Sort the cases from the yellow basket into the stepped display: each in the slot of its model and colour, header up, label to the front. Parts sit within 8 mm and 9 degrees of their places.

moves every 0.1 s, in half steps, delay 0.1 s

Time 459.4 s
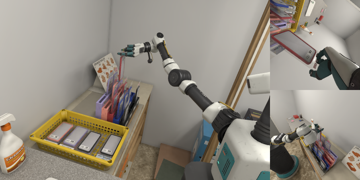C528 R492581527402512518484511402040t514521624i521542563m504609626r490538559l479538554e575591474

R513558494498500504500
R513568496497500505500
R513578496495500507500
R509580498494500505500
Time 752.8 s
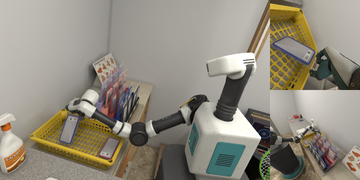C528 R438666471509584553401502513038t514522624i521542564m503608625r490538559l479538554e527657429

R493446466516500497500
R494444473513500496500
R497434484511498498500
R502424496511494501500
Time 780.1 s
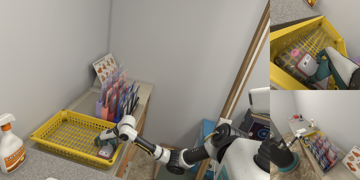C528 R485696438501600507401500516063t515492624i521542564m504600626r490538559l479538554e577679409

R486496502t500504501
R486496502t500505501
R489496502t500503500
Rt500502499
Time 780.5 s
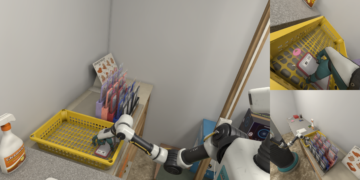C528 R482696439501600507401500516061t515495625i521542564m504600626r490538559l479538554e574678408

R500490500t501503499
R503480500t501500500
R505466506t500496500
R506454513
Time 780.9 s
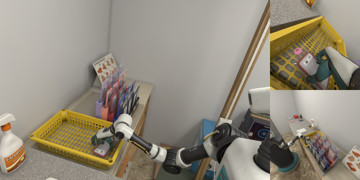C528 R481695440501600507401500516058t516498624i521542564m504600626r490538559l479538554e573677408

R506448522
R507452526
R507464520
R505480509
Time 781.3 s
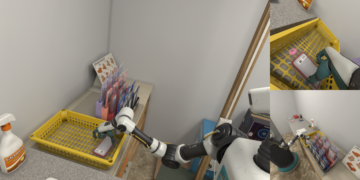C528 R482686444501600507401500516063t515493624i521542564m504600626r490538559l479538554e572674414

hold
hold
Rt500508500m500506500
Rt499512501
Rt499512500
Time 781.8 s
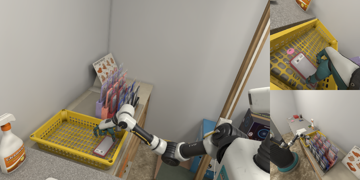C528 R482684445501600507401500516062t515495625i521542564m504601626r490538559l479538554e572673416

Rt500509500
hold
hold
hold
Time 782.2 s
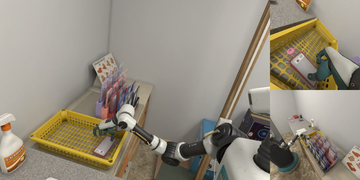C528 R482684445501600507401500516050t515508625i521542564m504606626r490538559l479538554e572673416

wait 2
R499498484500502500500
R496504469497504500500
R490514447496508501500
R487524434494510503500
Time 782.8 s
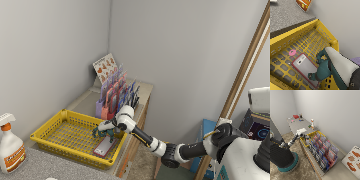C528 R482685441501600506402500517050t515509625i521542564m504606626r490538559l479538554e571674413

R486528424494512503500
R487530423494514503500
R488526433496512501500
R490522447497508500500
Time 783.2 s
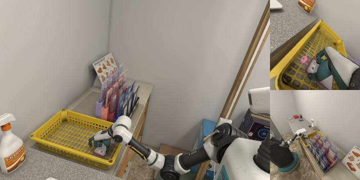C528 R479691427500600501403500526050t515509625i521542564m504606626r490538559l479538554e568679399

R495518470499504501500
R499518487
R503514497
R501506499
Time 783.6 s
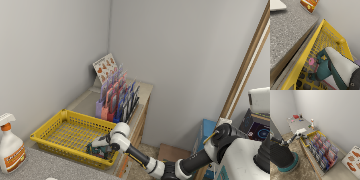C528 R477696422500600500404500529050t515509625i521542564m504606626r490538559l479538554e568681390

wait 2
Rm499501499
hold
R501498499
Rt500506499m500487501
hold
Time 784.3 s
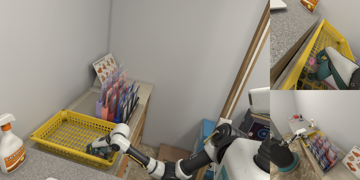C528 R477697422500600500404500529050t515509625i521542564m503607625r490538559l479538554e569681390

Rt500506500m501487501
Rt500507500m501487500
Rt500509500m501487500
Rt500511500m501487500
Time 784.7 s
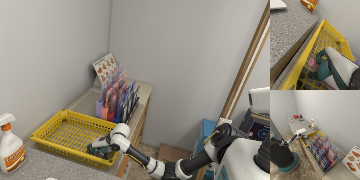C528 R477696422499600500404499529043t515512624i521542564m504598626r490538559l479538554e569681390

Rt500514499
Rt501516498
Rt500518498
hold
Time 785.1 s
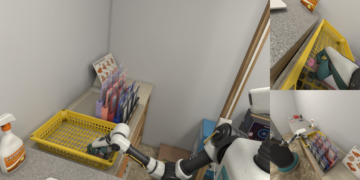C528 R477696422500600500404499529042t515512625i521542564m504598626r490538559l479538554e569681390

hold
R501490499494500503500
R503480500488500505500
R504466504483500508500
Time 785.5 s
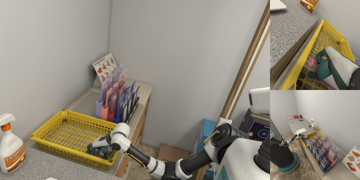C528 R478696422498600498404499529042t515514625i521542564m504599626r490538559l479538554e569681391

R507456505478498509500
R508450503474496510500
R510450499471496510500
R512452495470494511500
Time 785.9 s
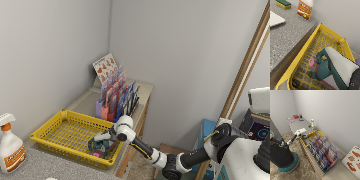C528 R478688422493598482404498527041t515514625i521542564m504599626r490538559l479538554e571679401

R512454492471494510500
R510458481474494510500
R504466472480494507500
R497484460
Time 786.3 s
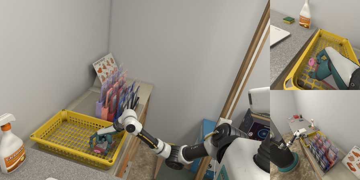C528 R480679419487592463403496524041t515514625i521542564m504599626r490538559l479538554e577676414

R492498458500498500500
R493502468504498499500
hold
hold
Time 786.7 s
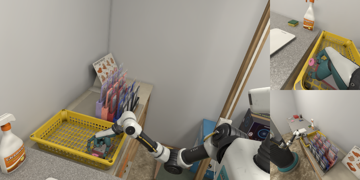C528 R479679413488592462403496522041t515514625i521542564m504599626r490538559l479538554e575678409

hold
hold
Rt501492500m500508500
Rt501482499m500513498
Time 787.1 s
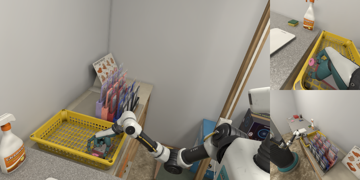C528 R479679413488592462403496522041t515514625i521542564m504599626r490538559l479538554e575678409

Rt503480499m500513498
Rt500488499m500513497
Rt499502500m500507499
Rt498508500m500503500
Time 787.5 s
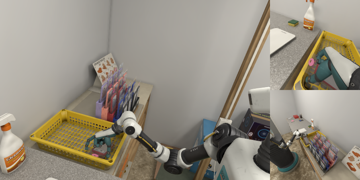C528 R479679413488592462403496522067t517496624i521542564m504614624r490538559l479538554e575678408

Rt499508500
hold
Rm500499500
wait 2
R500498494506500497500
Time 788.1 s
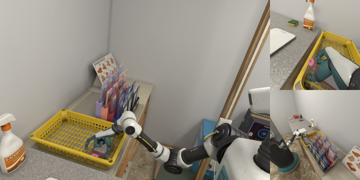C528 R479679413488592462403496522058t515505624i521542564m504615624r490538559l479538554e575678409

R500500492513500496500
R502500487517500495500
R501500486519500494500
R501498486519500494500
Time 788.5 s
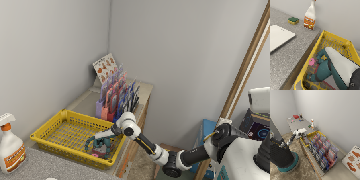C528 R479680412490594469403497522058t515505624i521542564m504615624r490538559l479538554e572679404

R501500486522500494500
R502500487522500494500
R499504487519498494500
R500512492513498496500
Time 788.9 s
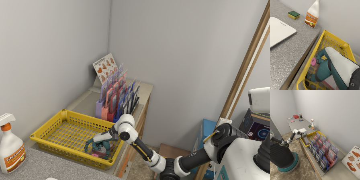C528 R479680410494598482402498522058t515505624i521542564m504615624r490538559l479538554e567680393

R500520494509500498500
R503516497
hold
hold
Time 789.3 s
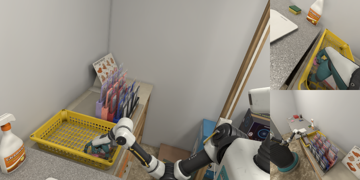C528 R479684410496599489402499521058t515505624i521542564m504615624r490538559l479538554e566680388

hold
Rt500511500m500491502
Rm499491502
Rt500509500m499491502
Rm500491501
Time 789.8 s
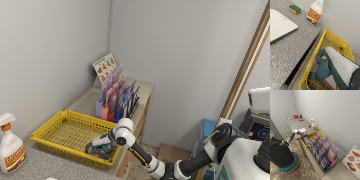C528 R479684410496599489402499521046t515514624i521542564m504608626r490538559l479538554e566680388

Rt500504500m500491501
Rt499506500m500491501
Rt499509500m500491501
Rt499511499m501491501
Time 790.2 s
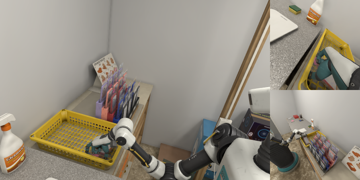C528 R479684410496599489402499521044t515514625i521542564m503603626r490538559l479538554e566680388

Rt499513499
Rt500513498
hold
hold
R500492500497500500500
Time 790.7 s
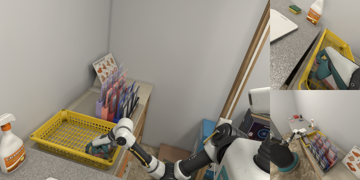C528 R479684410496599489402499521040t515518624i521542564m504604626r490538559l479538554e566680388

R501486501494500503500
R502478509490500504500
R505474512487500506500
R505468517481500509500
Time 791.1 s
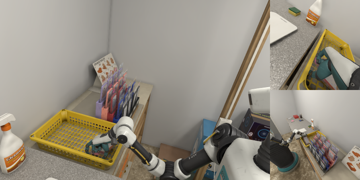C528 R479682410495599485402498521040t515518624i521542564m504604626r490538559l479538554e567680391

R506466519475500511500
R509466522471500513500
R510464523468500515500
R511460528465502518500
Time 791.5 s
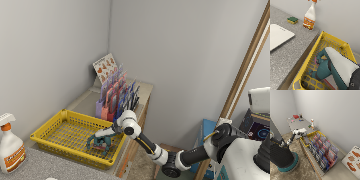C528 R479676414488595470403495522040t515518624i521542564m504604626r490538559l479538554e573678407

R511460530464502516500
R512456532462502515500
R512454532464502514500
R511456530468500512500
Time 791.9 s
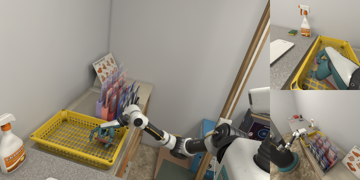C528 R481668420478582448404490525040t515518624i521542564m504604626r490538559l479538554e586669428

R511458528473500508500
R509462525477500507500
R507464520480500507500
R506462519484500506500
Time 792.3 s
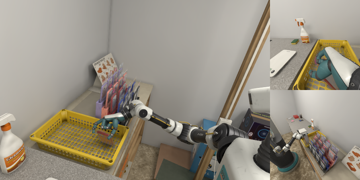C528 R483660425473569433404489527040t515518624i521542564m504604626r490538559l479538554e596657441

R506454519486502505500
R506438522486502505500
R506424524487502506500
R504408531490504507500
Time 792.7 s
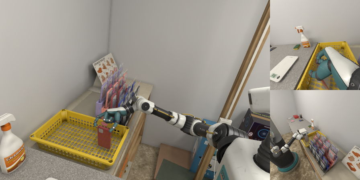C528 R484651429470560426405488529040t515518624i521542564m504604626r490538559l479538554e600648448

R502400536491508505500
R499392538494510505500
R499392541497512505500
R500392543498512504500
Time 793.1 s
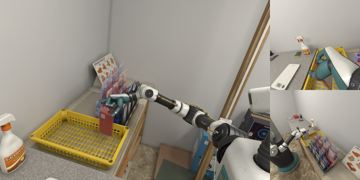C528 R484631437464553424407486535040t515518624i521542564m504604626r490538559l479538554e601635454

R502390544500514506500
R503390546501516504500
R506394546501518504500
R509394546503518506500
